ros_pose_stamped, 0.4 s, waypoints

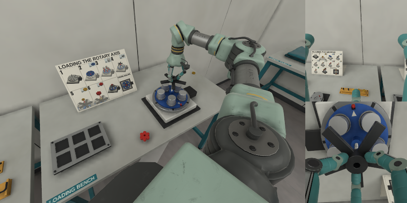R 430 -589 223, -1 0 -100, 76 65 0, 31, tips 0 -23 147, 22 12 147, -20 12 146. L 441 367 635, 99 -10 -7, -6 -90 42, 142, tips 0 82 147, 71 -41 147, -71 -41 147. Base. Head -46 46. Camera 81 -59 674, 48 -50 -72, -72 -70 0
right_pose: {position: {x: 0.4303, y: -0.5890, z: 0.2227}, orientation: {x: -0.419, y: -0.908, z: 0.000, w: 0.003}}
right_gripper: {position: 0.0314}
right_thumb: {thumb_x: 0.0000, thumb_y: -0.0231, thumb_z: 0.1465}
right_index: {index_x: 0.0218, index_y: 0.0121, index_z: 0.1467}
right_middle: {middle_x: -0.0200, middle_y: 0.0115, middle_z: 0.1462}
left_pose: {position: {x: 0.4408, y: 0.3673, z: 0.6347}, orientation: {x: 0.722, y: 0.124, z: 0.657, w: 0.181}}
left_gripper: {position: 0.1421}
left_thumb: {thumb_x: 0.0000, thumb_y: 0.0820, thumb_z: 0.1466}
left_index: {index_x: 0.0711, index_y: -0.0410, index_z: 0.1465}
left_middle: {middle_x: -0.0711, middle_y: -0.0410, middle_z: 0.1465}
base: {forward: 0.0000, left: 0.0000, turn_left: 0.000}
head: {pan: -0.799, tilt: 0.800}

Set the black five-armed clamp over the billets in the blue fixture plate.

right_pose: {position: {x: 0.4306, y: -0.5887, z: 0.2141}, orientation: {x: -0.419, y: -0.908, z: -0.001, w: 0.003}}
right_gripper: {position: 0.0169}
right_thumb: {thumb_x: 0.0000, thumb_y: -0.0062, thumb_z: 0.1387}
right_index: {index_x: 0.0006, index_y: -0.0014, index_z: 0.1357}
right_middle: {middle_x: -0.0016, middle_y: -0.0009, middle_z: 0.1361}
left_pose: {position: {x: 0.4405, y: 0.3675, z: 0.6348}, orientation: {x: 0.721, y: 0.124, z: 0.657, w: 0.182}}
base: {forward: 0.0001, left: 0.0002, turn_left: 0.000}
head: {pan: -0.797, tilt: 0.800}
